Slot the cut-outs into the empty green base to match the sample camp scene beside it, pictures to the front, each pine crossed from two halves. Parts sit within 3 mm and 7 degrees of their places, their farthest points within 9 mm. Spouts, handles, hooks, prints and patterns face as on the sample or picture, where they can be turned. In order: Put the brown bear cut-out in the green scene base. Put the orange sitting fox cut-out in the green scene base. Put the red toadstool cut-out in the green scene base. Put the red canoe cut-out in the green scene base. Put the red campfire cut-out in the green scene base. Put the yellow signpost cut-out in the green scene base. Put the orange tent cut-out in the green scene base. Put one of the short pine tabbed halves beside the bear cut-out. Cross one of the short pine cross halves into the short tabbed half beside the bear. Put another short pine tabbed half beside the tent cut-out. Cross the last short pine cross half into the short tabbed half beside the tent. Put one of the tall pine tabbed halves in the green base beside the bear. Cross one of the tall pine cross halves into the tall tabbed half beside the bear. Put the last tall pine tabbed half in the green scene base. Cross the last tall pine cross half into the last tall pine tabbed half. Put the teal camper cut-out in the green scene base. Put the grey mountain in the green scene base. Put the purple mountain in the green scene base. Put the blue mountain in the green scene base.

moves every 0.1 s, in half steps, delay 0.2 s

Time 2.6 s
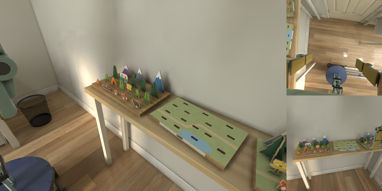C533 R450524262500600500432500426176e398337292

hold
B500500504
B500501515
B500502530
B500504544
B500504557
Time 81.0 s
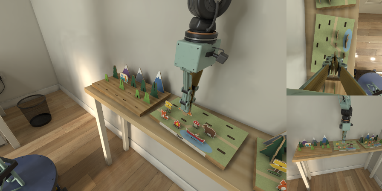C533 R542584362500600500425500434002e467408358

R500526500
R500524500
R499522502
R500526500
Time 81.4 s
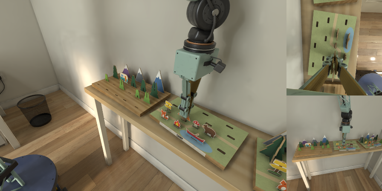C533 R542591361500600500425500434002e469413358

R500516500
R498504499
R498502499
hold
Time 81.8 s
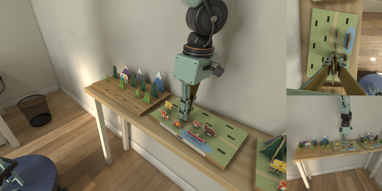C533 R542594361500600500425500434002e470416358

hold
R499502502499500502510
hold
R500502500
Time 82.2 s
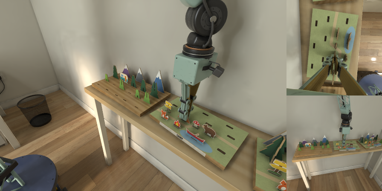C533 R542594361500600500425501434002e469416358

hold
hold
hold
R500488500
R500474500
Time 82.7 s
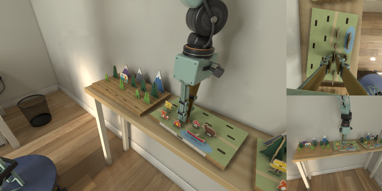C533 R542594361500600500425500434016e470416358

R500448500
R498430503
R486420513500500500500
R468424528
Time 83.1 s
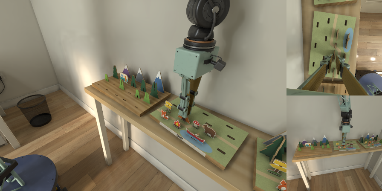C533 R542587361500600500425500434016e468412358

R445438547499498502500
R427454562499494502500
R417474572499492502500
R414486573500492504500
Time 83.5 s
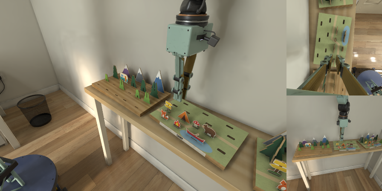C533 R534572368501600500426501433016e462396361

R413496575500494504500
R417502572500494504500
R426516564501494503500
R441532551
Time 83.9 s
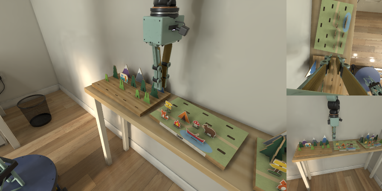C533 R516569383502600499429501430016e455385373

R462544529501498505500
R484542512
R499532502
R500518500
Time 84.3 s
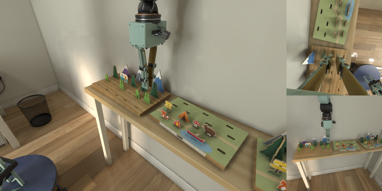C533 R505576392501600499431500428016e453384382

hold
R500502500
hold
hold
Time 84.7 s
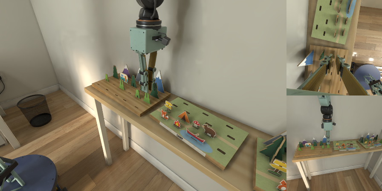C533 R505579392500600500431500428016e455388382

R500510500
R500520500
R500534500
R503540499
R500542500501500498500
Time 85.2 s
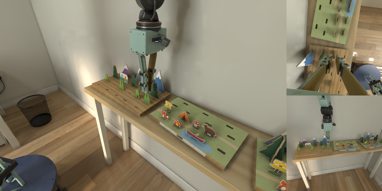C533 R505581392500600500431499428016e456390382

R500538500
R500526500
R500516500
hold
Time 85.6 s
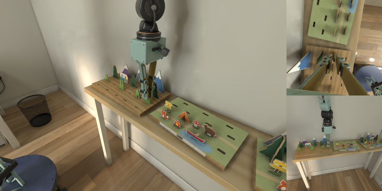C533 R505589392500600500431500428016e459397382

hold
hold
hold
R500500500500500500484
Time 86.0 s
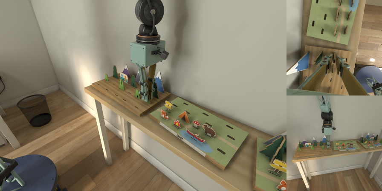C533 R505591392500600500431500428016e460398382

hold
hold
hold
hold
hold
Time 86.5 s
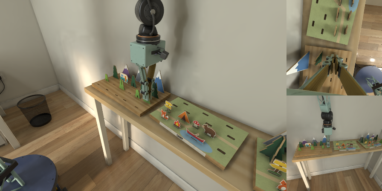C533 R505591392500600500431500428003e460398382

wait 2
R500490500
R501476498
R505450496
R511436488
R528436468
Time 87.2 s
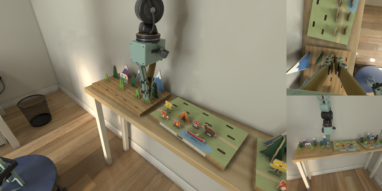C533 R505589392501600500431500428003e459396382

R545452445
R562472428501502503500
R568486417499504502500
R573494413498504499500
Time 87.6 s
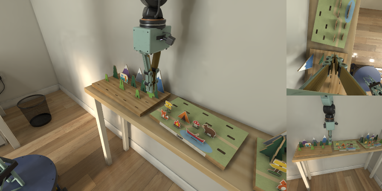C533 R511577386501600500431501428003e456388376

R574494411499504497500
R573492413499504497500
R573496413498504496500
R572496415498504496500
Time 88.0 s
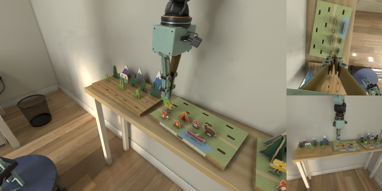C533 R526574369498600501429499430003e460393363

R573494413498504496500
R575494414498504496500
R575494414498504496500
R573498413498504496500
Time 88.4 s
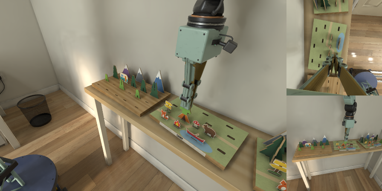C533 R541573351498600501427499432003e464400350

R572504415499504495500
R563518426
R553532440
R533542463
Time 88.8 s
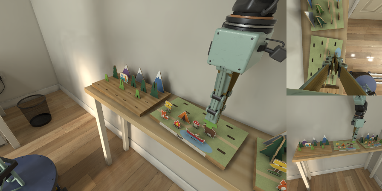C533 R556572333498600501425499434003e468411339

R513544485
R503532499
R501518503
R499506502
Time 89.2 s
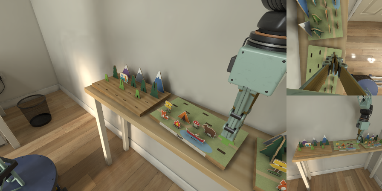C533 R563580324499600501425500434003e471423334

hold
hold
hold
R500512500
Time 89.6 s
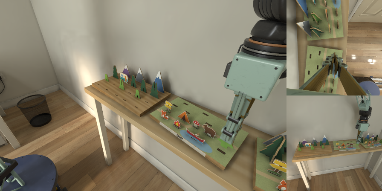C533 R563582324500600500425500434003e471424334

R499524502
R499532502
R499530502
R500524500
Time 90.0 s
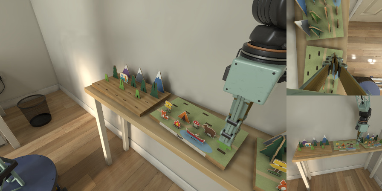C533 R563585324500600500425500434003e471426334

R503522499
R500522500
R500524500
hold
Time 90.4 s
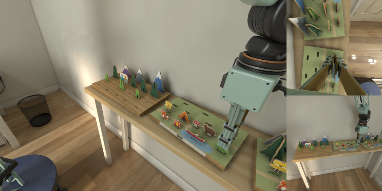C533 R563590324500600500425500434003e472430334

R500500500
hold
hold
hold
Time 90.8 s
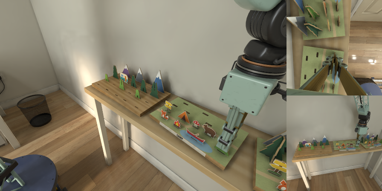C533 R564591324500600500425500434003e473431334

hold
hold
R500504500
R500506500
R500508500
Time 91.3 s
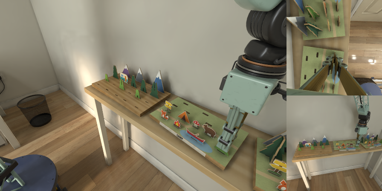C533 R564591324500600500425500434003e473432334

R500510500
R500508500
R500504500
hold
hold
R500504500500500500510
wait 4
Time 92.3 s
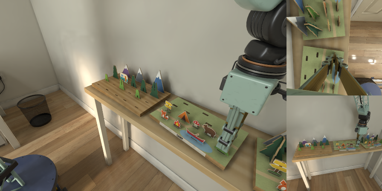C533 R564592324500600500425500434013e473432334

hold
hold
hold
R500488500500500500521
R500472500
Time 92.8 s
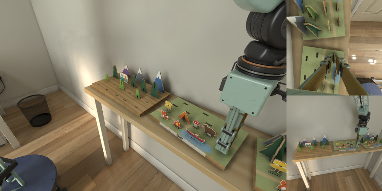C533 R564592324500600500425500434016e473432334

R500446500
R498428503500498500500
R485420519500488500500
R467426537501478503500
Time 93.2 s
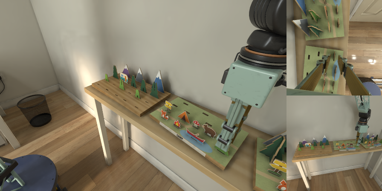C533 R564584324501600500425501434037e472427334

R453446554501470503500
R446466561499464502500
R441482566499460502500
R441488566500460504500
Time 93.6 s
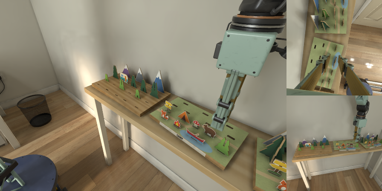C533 R556571333502600500437501422037e467410338

R441494566501460505500
R443498567500460504500
R443500567501460503500
R440502567501460503500
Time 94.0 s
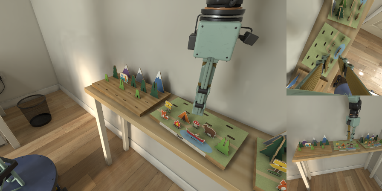C533 R544569346502600500462500407037e463398347

R441502566501462503500
R441500566501462503500
R444500565502460504500
R444500565501460505500
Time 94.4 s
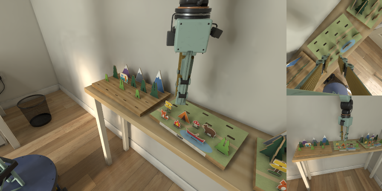C533 R532569360502600500490500401037e460391356

R441500566501462503500
R441502566501462503500
R442500564501460503500
R444500565501460503500
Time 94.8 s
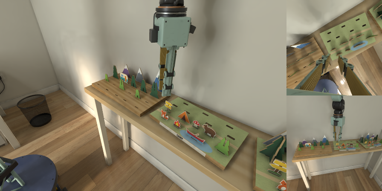C533 R520569374501600500518500402037e456385365

R441502566501462503500
R441504566501462503500
R444508565501460503500
R444516565501460503500
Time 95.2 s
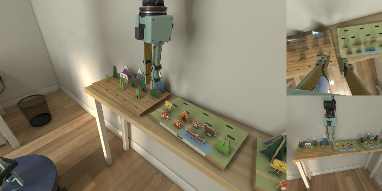C533 R508569387501600500546499411037e452381376

R447532560501464503500
R454546552501470503500
R472550532502482501500
R488544514502492501500
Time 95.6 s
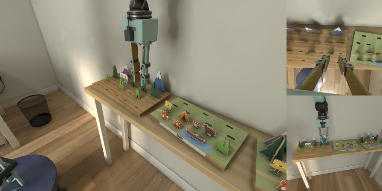C533 R496574400501600499568499427037e450381387

R497532501
R500518500
hold
hold
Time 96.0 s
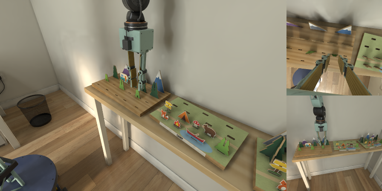C533 R494582403500600499573499431037e452387392

hold
R500510500
R500522500
R503532499
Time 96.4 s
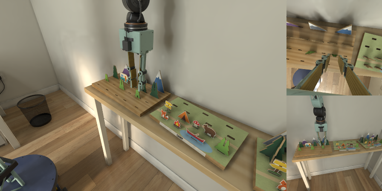C533 R494583403500600500572500431037e453388391

R503534499
R500528500
R500522500
hold
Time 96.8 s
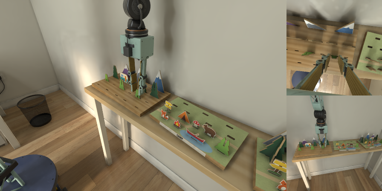C533 R494589403500600500572500431037e455393392

hold
hold
hold
R500500500502500501463
hold
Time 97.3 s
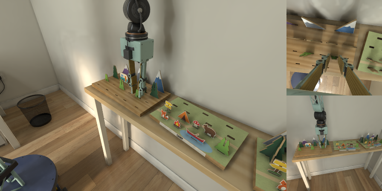C533 R494591403500600500572500431037e456395392

hold
hold
hold
hold
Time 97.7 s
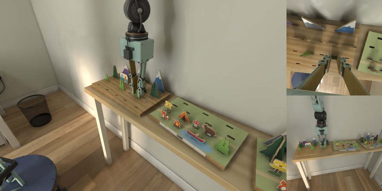C533 R494591403500600501572501431024e456395392

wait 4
R499502502
hold
hold
R497490501
R498476499500502500500
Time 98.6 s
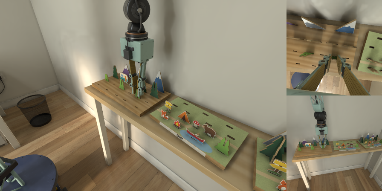C533 R494591403500600500572500431023e456395392

R501450498
R508434491500506500500
R525432473501516503500
R543442453501528503500
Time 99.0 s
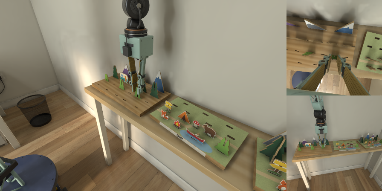C533 R494586403501600500572499430023e454391391

R554458439501536503500
R556470435499538502500
R557480433498538499500
R556486435498538499500
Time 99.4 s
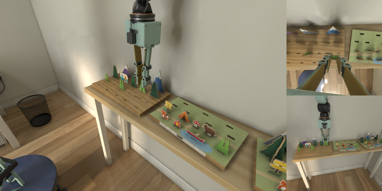C533 R501574395500600501559501419023e452383383

R555488437498538499500
R558490436498538499500
R558490436499538497500
R556490435499538497500
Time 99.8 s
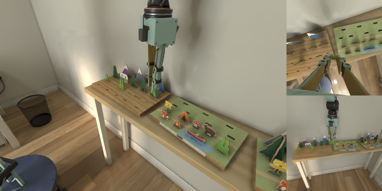C533 R513570381499600501534501406023e455384372

R556488435498538496500
R556488435497538498500
R556488435498538499500
R555490437498538499500
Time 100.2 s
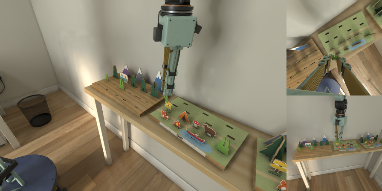C533 R525568368499600501507501400023e457387362

R556490435499538497500
R558488436499538497500
R555488437499538497500
R555490437498538499500
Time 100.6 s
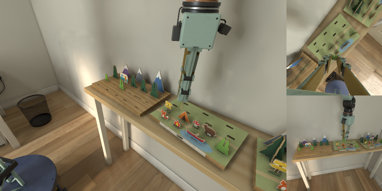C533 R537565354499600501479501402023e460391353

R556490435497538498500
R558490436498538496500
R556494435498538496500
R555498437499538497500
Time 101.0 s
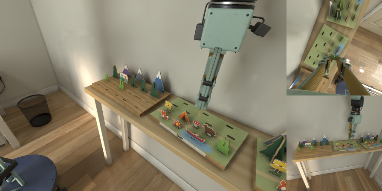C533 R548563341498600501452500412023e463398344

R552514442499536497500
R545528450499530497500
R527540469498518496500
R512540486498508496500
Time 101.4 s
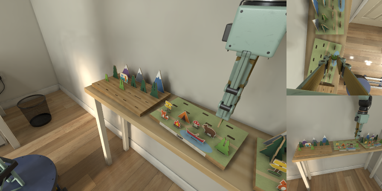C533 R559562328499600501430500428023e466407336

R503530499
R500516500
R499506502
hold
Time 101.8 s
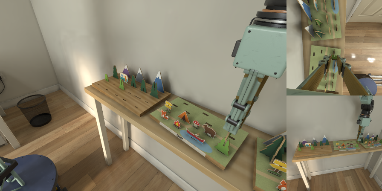C533 R563570324500600501424500435023e469416334

hold
hold
R500510500
R502522501
R502538501
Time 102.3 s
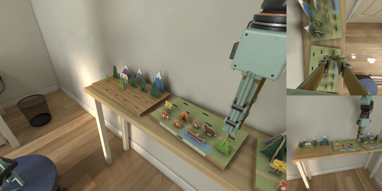C533 R563571324500600500424500435023e469416334

R502544501
R499548502
R500554500
R500550500
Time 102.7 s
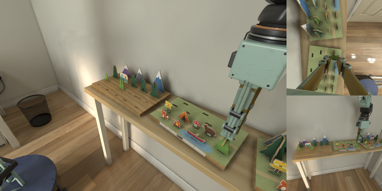C533 R564577324499600500424500435023e470421334

R500542500
R500530500
R500520500
R500506500
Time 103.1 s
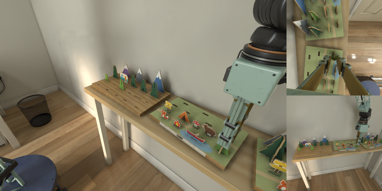C533 R564586324500600500424500435023e472428334

R500502500
hold
hold
R500502500500500500513
